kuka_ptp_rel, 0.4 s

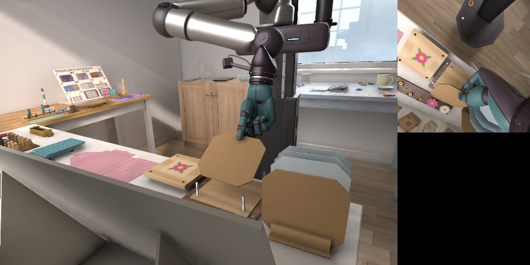R joints 54 100 63 126 44 -75 90, 443 20 131, 83 -11 -55, -55 5 -84, 0, tips 15 41 124, 16 54 126, 6 45 64, -10 41 58, -22 41 52. Torso joints 858. Base. Camera 974 199 331, -83 -46 -31, -46 88 -6

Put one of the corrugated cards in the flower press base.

PTP_REL {A1 0.18, A2 0.24, A3 -0.52, A4 -0.09, A5 -0.71, A6 0.36, A7 0.29}
